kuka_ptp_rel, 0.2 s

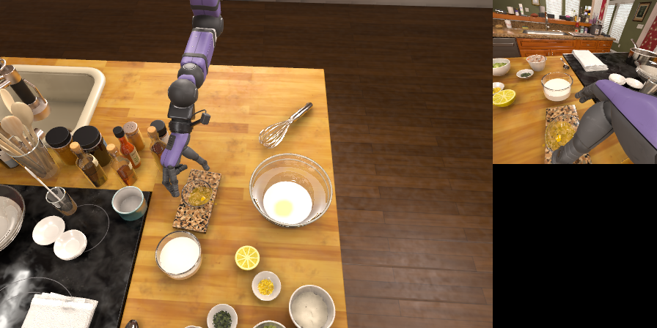R joints 4 -8 109 1 -53 45, 476 -7 116, 33 40 -86, 77 -64 0, 93, tips 15 -10 122, 23 104 119, 6 105 123, -9 33 87, -21 37 83. Torso joints 516. Camera 949 177 933, -55 -3 -84, -5 100 -1

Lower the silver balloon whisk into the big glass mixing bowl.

SET_ring({ring_x 0.2, ring_y -0.2, ring_z -2.1})
